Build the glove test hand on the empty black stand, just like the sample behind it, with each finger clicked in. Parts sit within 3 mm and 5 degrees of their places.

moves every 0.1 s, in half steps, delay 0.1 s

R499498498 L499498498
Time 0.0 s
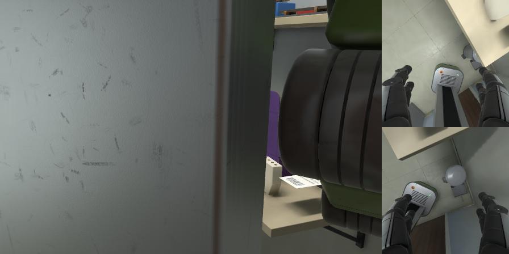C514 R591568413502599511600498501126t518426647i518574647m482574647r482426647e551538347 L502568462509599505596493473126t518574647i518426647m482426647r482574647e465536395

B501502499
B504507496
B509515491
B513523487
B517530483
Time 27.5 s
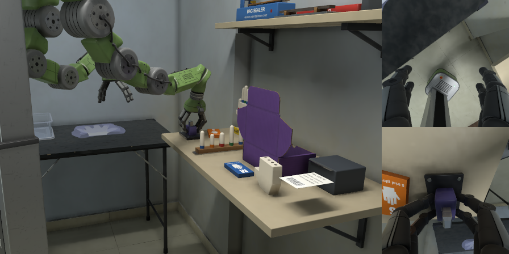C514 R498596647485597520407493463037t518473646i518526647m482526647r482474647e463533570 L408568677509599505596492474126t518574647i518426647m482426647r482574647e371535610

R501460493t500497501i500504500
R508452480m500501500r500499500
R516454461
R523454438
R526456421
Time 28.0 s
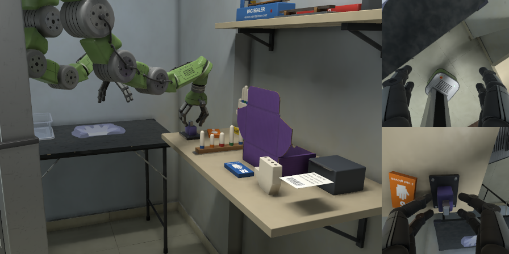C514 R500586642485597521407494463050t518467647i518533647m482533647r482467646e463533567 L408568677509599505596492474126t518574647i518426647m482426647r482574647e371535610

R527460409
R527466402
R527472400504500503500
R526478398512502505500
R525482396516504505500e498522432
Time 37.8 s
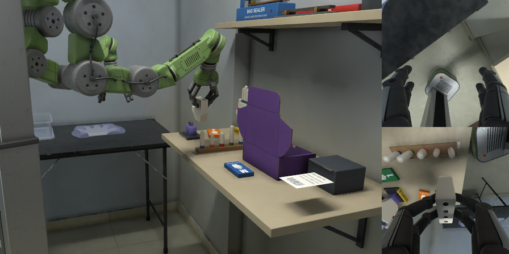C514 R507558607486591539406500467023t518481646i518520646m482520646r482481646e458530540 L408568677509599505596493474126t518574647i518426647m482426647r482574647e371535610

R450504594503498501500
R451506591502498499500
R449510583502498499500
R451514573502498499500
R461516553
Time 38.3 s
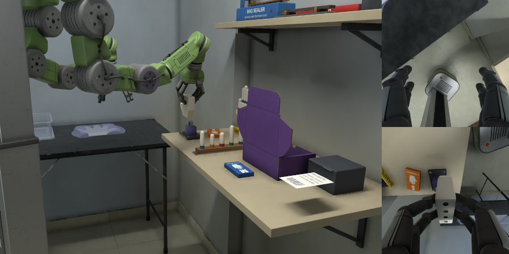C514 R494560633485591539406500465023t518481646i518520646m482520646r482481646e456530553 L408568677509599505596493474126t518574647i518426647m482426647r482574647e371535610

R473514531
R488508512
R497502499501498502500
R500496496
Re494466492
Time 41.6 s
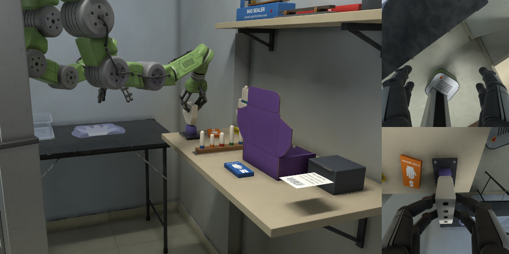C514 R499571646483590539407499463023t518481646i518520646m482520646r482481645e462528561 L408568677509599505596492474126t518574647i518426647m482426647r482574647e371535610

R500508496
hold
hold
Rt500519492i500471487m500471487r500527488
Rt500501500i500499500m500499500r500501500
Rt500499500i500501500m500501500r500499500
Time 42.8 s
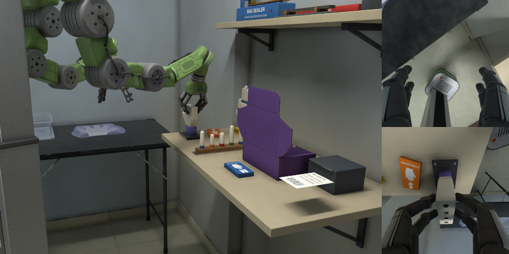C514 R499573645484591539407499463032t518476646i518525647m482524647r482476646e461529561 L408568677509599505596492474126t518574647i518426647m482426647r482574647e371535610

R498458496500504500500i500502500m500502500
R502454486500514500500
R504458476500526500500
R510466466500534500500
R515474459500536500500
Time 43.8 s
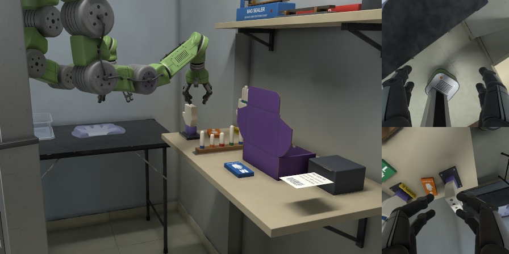C514 R505560631503591542400500507043t518471646i518530647m482530647r482470646e456530550 L408568677509599505596492474126t518574647i518426647m482426647r482574647e371535610

R528508448500536500500
R528512448500536500500
R531512449500536500500
R532514451500536500500
R533518453499536498500
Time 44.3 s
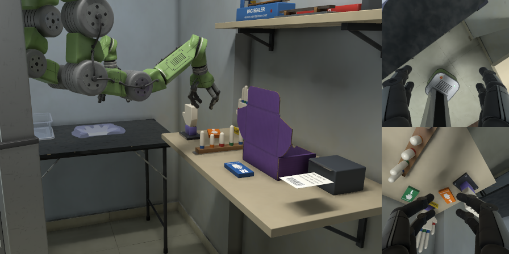C514 R514562617517590539409499541043t518471646i518530647m482530647r482470646e452534542 L408568677509599505596492474126t518574647i518426647m482426647r482574647e371535610

R532520455499536498500
R530520456500536500500
R531522458500536500500
R532526460499536498500
R531528463499536498500
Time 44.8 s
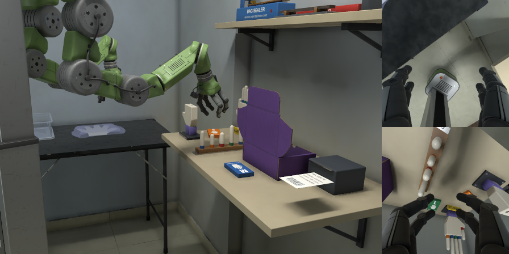C514 R523568605529590531428500570043t518471646i518530647m482530647r482470646e450538538 L408568677509599505596492474126t518574647i518426647m482426647r482574647e371535610

R528532466500536500500
R526536472502536499500
R522538476501534497500
R515538481499526498500
R508538489500518500500
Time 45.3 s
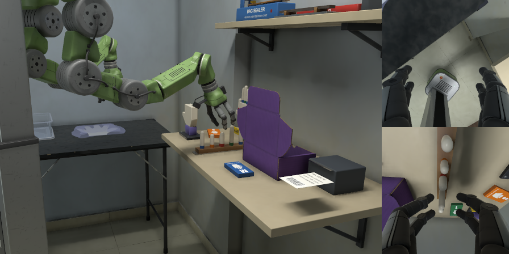C514 R532578596539590520456500590043t518471646i518530647m482530647r482470646e450541536 L408568677509599505596493474126t518574647i518426647m482426647r482574647e371535610

R504538494500510500500
R498536496
R497520499
R499506498
R499498498
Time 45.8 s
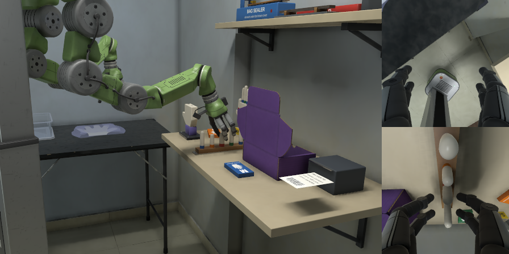C514 R533587594540590516464500593043t518471646i518530647m482530647r482470646e449543536 L408568677509599505596493474126t518574647i518426647m482426647r482574647e371535610

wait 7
R498498501
hold
hold
hold
R496500502t500505500i500494500m500494500r500505500
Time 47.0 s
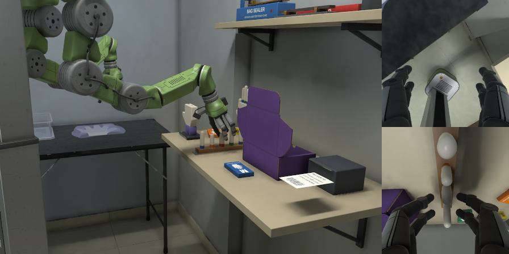C514 R533587595540590516464500593043t518471646i518530647m482530647r482470646e449543536 L408568677509599505596493474126t518574647i518426647m482426647r482574647e371535610

R495500504t500510500i500488500m500489500r500510500
R497500504t500511500i500488500m500488500r500511500
Rt500511501i500488500m500488500r500511501
Rt500504501i500494500m500495500r500504501
Rt500504500i500495500m500495500r500505500
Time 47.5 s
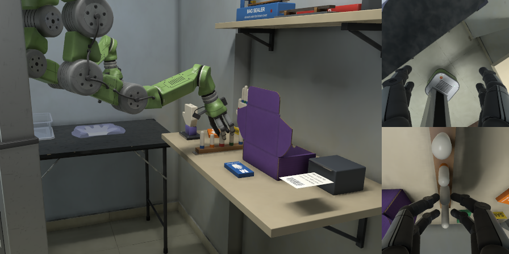C514 R533587596540590516464500593017t518483647i518517647m482517647r482482647e449543537 L408568677509599505596493474126t518574647i518426647m482426647r482574647e371535610

Rt500506497i500491497m500493497r500508497
Rt500516493i500478490m500479491r500521491
Rt500519490i500472485m500475487r500525487
Rt500516493i500475488m500484492r500516492
Ri500477490m500488495r500512495
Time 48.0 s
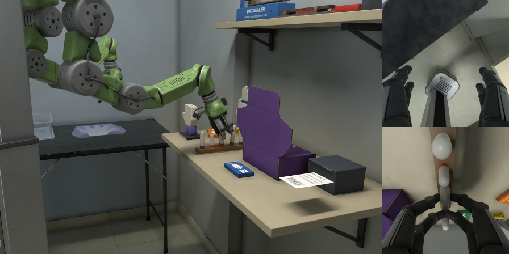C514 R533587596540590516464500593013t518486646i518515646m482505642r482494643e449543537 L408568677509599505596493474126t518574647i518426647m482426647r482574647e371535610

Rt500514494i500478490m500490495r500510495
Rt500514495i500479491m500490496r500510496
Rt500513495i500480491m500491496r500509496
Ri500481492m500492496r500508496
Rt500512495i500483493m500494497r500507497
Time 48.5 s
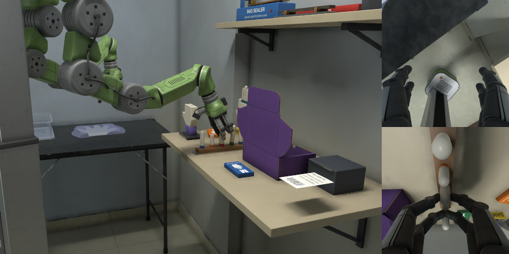C514 R532587596540590516464500593013t518486646i518515647m482505643r482493643e449543536 L408568677509599505596493474126t518574647i518426647m482426647r482574647e371535610

Rt500510496i500485494m500496498r500505498
Ri500486495m500497499r500503499
Rt500509497i500487495m500497499
R497496499t500508497m500498499r500502499
R497482499i500488495
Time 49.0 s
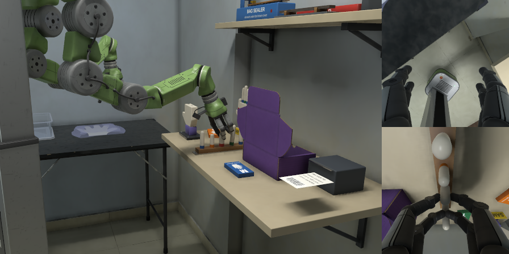C514 R532587596540590516464500593014t518485647i518515647m482506644r482493644e449543536 L408568677509599505596493474126t518574647i518426647m482426647r482574647e371535610

R499468498t500508497i500489496m500499499r500501499
R499464498t500507498m500499500
R499470498
R499480498t500508497
Rt500508497r500501500
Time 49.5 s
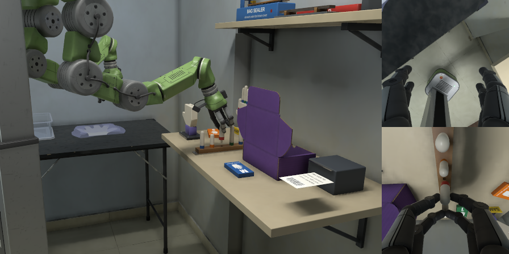C514 R532580596540590516463500593014t518485647i518515647m482506644r482492643e450541537 L408568677509599505596492474126t518574647i518426647m482426647r482574647e371535610

Rt500507498i500491497m500500499r500500501e494474496
Rt500506498m500501500r500499501e494476496
Ri500492497r500499500
Rt500505498i500493498m500502501r500498501
Ri500494498m500503501r500497501
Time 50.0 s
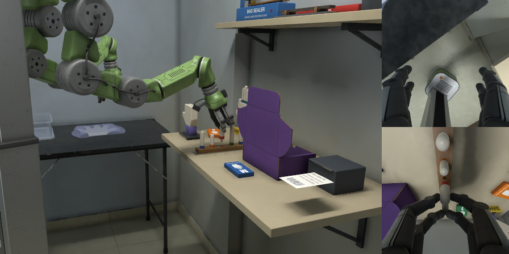C514 R532580596540590516464500593014t518485647i518515647m482507644r482491644e449538537 L408568677509599505596493474126t518574647i518426647m482426647r482574647e371535610

R498498501t500508497i500489496m500498499r500502499
R495486507500494500500t500519491i500473486m500482490r500519490
R488472517500486500500t500531482i500457472m500466477r500535477
R481460534500478500500t500537475i500451461m500462469r500539469
R476452552500470500500t500536476i500451462m500463470r500537470
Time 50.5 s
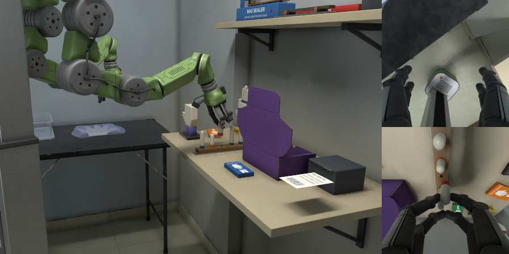C514 R531576599539590519457500590012t518487646i518514646m482504642r482495643e450537537 L408568677509599505596493474126t518574647i518426647m482426647r482574647e371535610

R473448567500464500500m500463470r500537470
R472444574500462500500i500450462
R470442579500462500500
R468444580500464500500
R464448580501464502500
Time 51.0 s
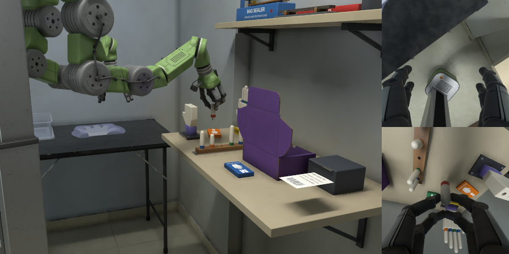C514 R523561619531590530429501570011t518487646i518515646m482504642r482495643e453530546 L408568677509599505596493474126t518574647i518426647m482426647r482574647e371535610

R461452579501462502500
R460458578502462499500
R459462576502464499500
R456468573501462502500
R454474569501462502500
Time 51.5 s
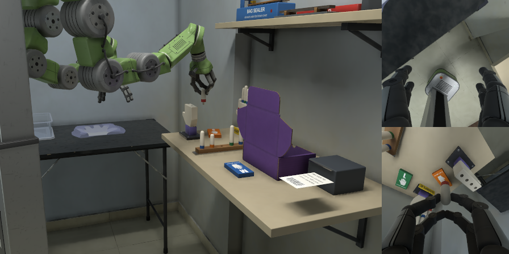C514 R512550642518590539409500541011t518487646i518515646m482504642r482495643e457521558 L408568677509599505596493474126t518574647i518426647m482426647r482574647e371535610

R452484566502464499500
R452494561502464499500
R453504554500462500500
R456514546500462500500
R457530535503466501500
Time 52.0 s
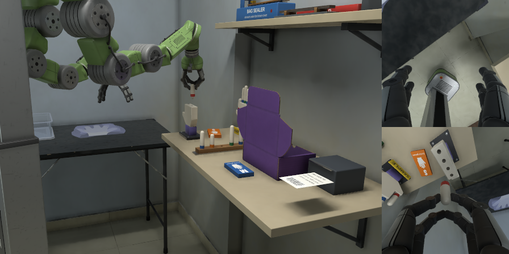C514 R499548660503591542400500507011t518487646i518515646m482504642r482495643e458514569 L408568677509599505596492474126t518574647i518426647m482426647r482574647e371535610

R464542522503470501500
R476542510500476500500
R487534502500484500500
R495520498
R498506496502498499500
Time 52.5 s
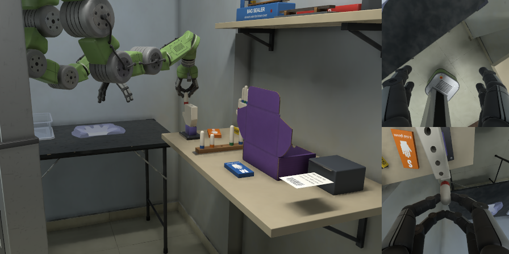C514 R492559665493591542401500484011t518487646i518515646m482504642r482495643e458516573 L408568677509599505596492474126t518574647i518426647m482426647r482574647e371535610

R500498496
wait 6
R500498496
hold
hold
hold
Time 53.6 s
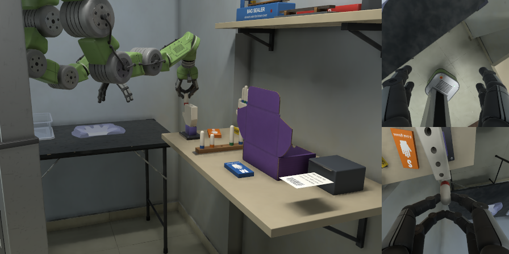C514 R492559665493590542401500484011t518487646i518515646m482504642r482495643e458517573 L408568677509599505596492474126t518574647i518426647m482426647r482574647e371535610

R501512493502500504500
R504528489501500506500
R503530492
R500522496t501535478i499450461
R498512496
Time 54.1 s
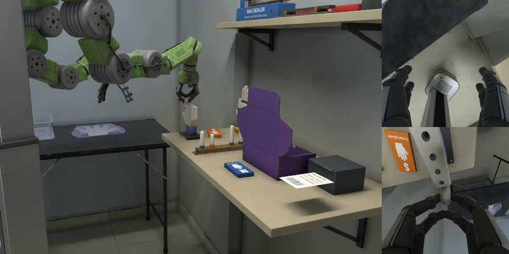C514 R492564664491590542401498483011t518487646i518515646m482504642r482495643e459519572 L408568677509599505596492474126t518574647i518426647m482426647r482574647e371535610

hold
hold
hold
hold
R501510497
R501520497
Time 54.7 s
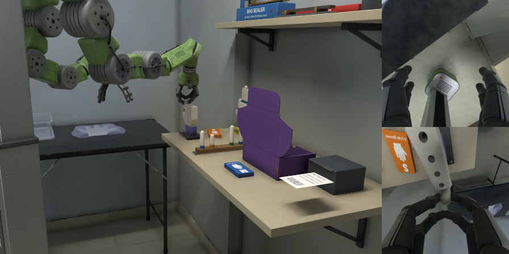C514 R492565664491590542401498484011t519487646i518514646m482504642r482495643e459520571 L408568677509599505596492474126t518574647i518426647m482426647r482574647e371535610

R500524496
R501530493
R501538493
R501544493t500535477i500450462
R502546490
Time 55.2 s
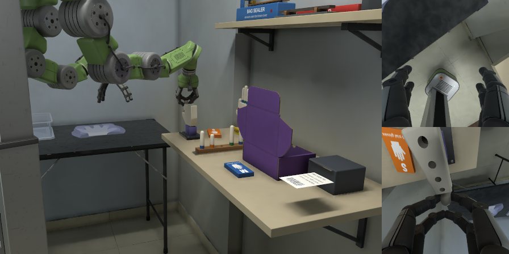C514 R492568665491589544401499484011t519488645i518515646m482504642r482495643e459521572 L407568677509599505596492474126t518574647i518426647m482426647r482574647e371535610

R502540486
R502526486
R503508487
R503494487
R501484488
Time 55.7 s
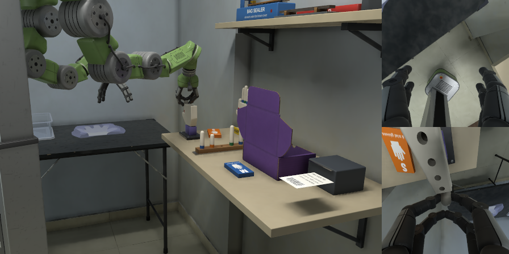C514 R492568665491590543401498484011t518488645i518515646m482504642r482495643e459520572 L408568677509599505596492474126t518574647i518426647m482426647r482574647e371535610

R499484494
hold
hold
hold
hold
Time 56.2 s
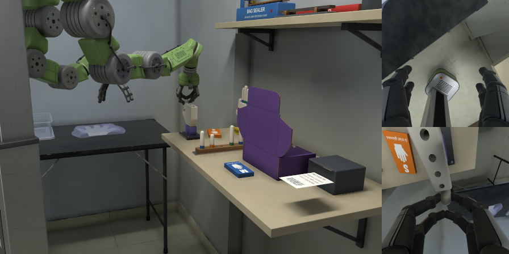C514 R493566664491590542401498484011t519488645i518515646m482504642r482495643e459520571 L408568677509599505596492474126t518574647i518426647m482426647r482574647e371535610

hold
hold
R497502499497500499500t500528484i500459474m500471479r500530479
R498508501495498498500t500510496i500484494m500489495r500512495
R497506499496498500500t500499500i500500501m500500501r500500501
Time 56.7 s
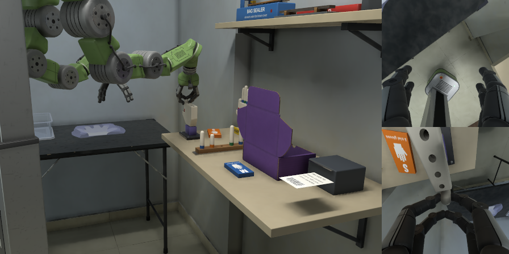C514 R492566664491591541401498483011t519487645i518515646m482504642r482494643e459519572 L408568677509599505596492474126t518574647i518426647m482426647r482574647e371535610

Rt500499500i500501500m500501500r500499500
Rt500499499i500501499m500501499r500499499
Rt500499499i500502499m500501499r500499499
Rt500495499i500505499m500507500r500493500
R501496497t500489501i500509500m500514503r500487502
R501478497500502500500t500491501i500507500m500515503r500486502
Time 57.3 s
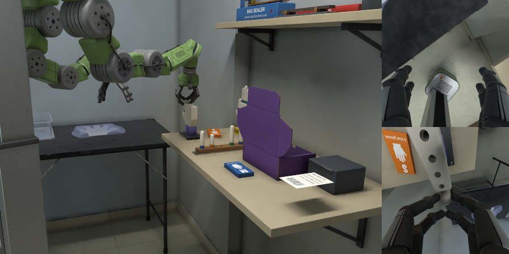C514 R492567664490591540402497483019t519483645i518519646m482508643r482491643e459519573 L408568677509599505596492474126t518574647i518426647m482426647r482574647e371535610

R501460493500506500500t500495501m500512503r500489502
R505456482500516500500i500501500m500507501
R508462471500528500500m500504501r500496501
R514470455500534500500
R516480443500538500500
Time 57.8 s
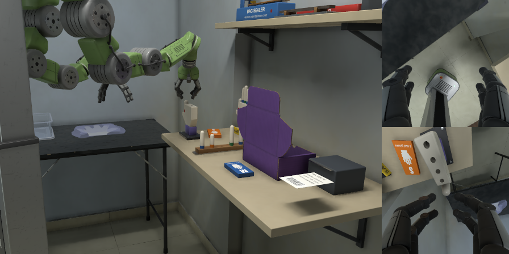C514 R494558662496591541400498495034t519475646i518525647m482523646r482476646e458517571 L408568677509599505596492474126t518574647i518426647m482426647r482574647e371535610

R520490432499538498500m500501500
R524498426499538498500
R527506420500538500500
R529512414500538500500
R532518411497536499500
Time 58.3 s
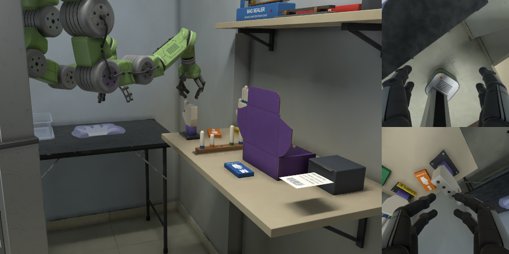C514 R500556643511591540405498531034t519475646i518525647m482525646r482475646e452524557 L408568677509599505596492474126t518574647i518426647m482426647r482574647e371535610

R533524408497536499500
R535528407498538501500
R536532406500538500500
R537536408499538498500
R538540410497538499500
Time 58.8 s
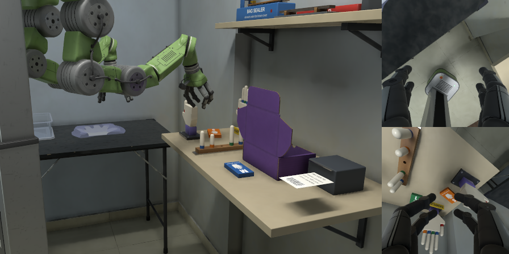C514 R509563618525591533422498562034t519475646i518525647m482525646r482475646e447531542 L408568677509599505596492474126t518574647i518426647m482426647r482574647e371535610

R536544415497538499500
R535548422499538498500
R534550432499538498500
R529550446498536501500
R519548466498528501500
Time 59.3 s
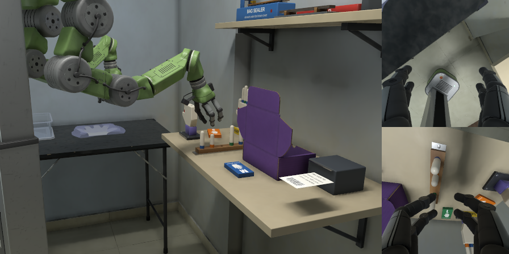C514 R520575596535591522449499586034t519475646i518525647m482525646r482475646e442537532 L408568677509599505596492474126t518574647i518426647m482426647r482574647e371535610

R510544484499520498500
R504540494
R499536498
R497522499500502500500
hold
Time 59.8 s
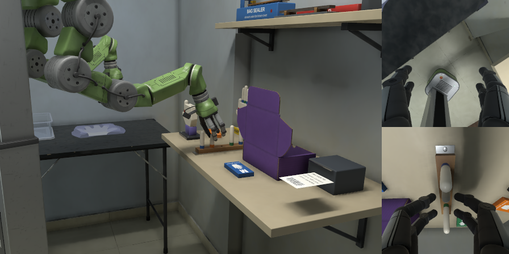C514 R523588591538591515463500593034t519475646i518525647m482525646r482475646e442541531 L408568677509599505596493474126t518574647i518426647m482426647r482574647e371535610

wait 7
R497500499
hold
hold
hold
R500498500t500505500i500495500m500496500r500504500
R498496501
R497498499i500495500m500496500
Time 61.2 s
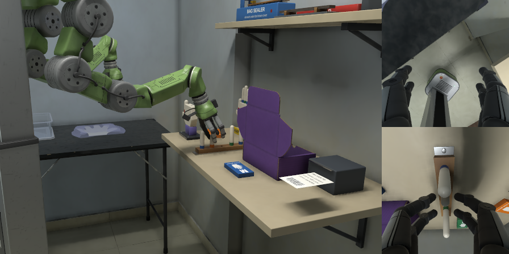C514 R523589592538591515464500593033t519476646i518525647m482524646r482475646e442541531 L408568677509599505596492474126t518574647i518426647m482426647r482574647e371535610

R499502498t500505500i500495500m500496500r500504500
Ri500495500m500496500r500504500
Rt500505500i500495500m500496500r500504500
Rt500505500i500495500m500496500r500504500
Rt500505500i500495500m500496500r500504500
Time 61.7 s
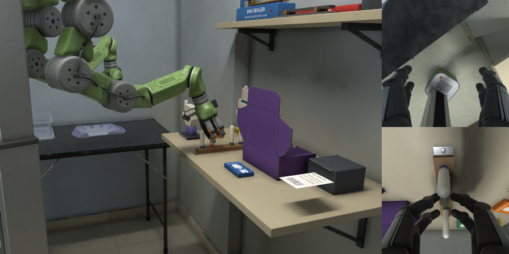C514 R523589592538591515464500593017t519483646i518517647m482518646r482482646e442541531 L408568677509599505596493474126t518574647i518426647m482426647r482574647e371535610

Rt500502500i500495500m500496500r500504500
Rt500499500i500500499m500496501r500504501
Ri500500499m500496500r500504500
Rm500495500r500505500
Rm500494500r500505500
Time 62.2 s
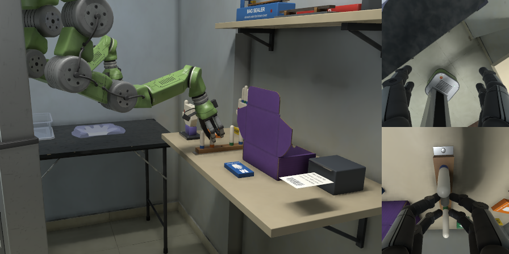C514 R523589592538591515464500593015t519484647i518515647m482513647r482487647e442541531 L408568677509599505596492474126t518574647i518426647m482426647r482574647e371535610

Rm500495500r500505500
Rm500495500r500505500
Rt500502499i500498499m500498499r500502499
Rt500516493i500478490m500479488r500520489
R499496498500498500500t500529484i500461476m500463472r500537473
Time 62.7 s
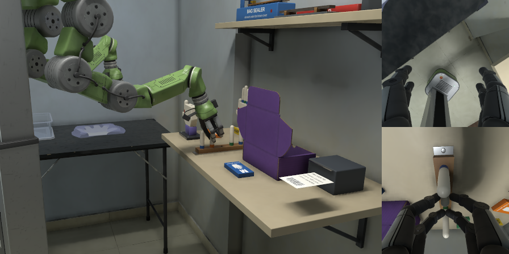C514 R523589592538591515464500593015t519484647i518515646m482507647r482493647e442541531 L408568677509599505596493474126t518574647i518426647m482426647r482574647e371535610

R499480498t500536476i500452463m500455459r500545460
R498462501500496500500i500454464m500456461r500544461
R493466508500484500500t499534477r500543462
R487474520500472500500t499534478m500457462
R484474530500466500500
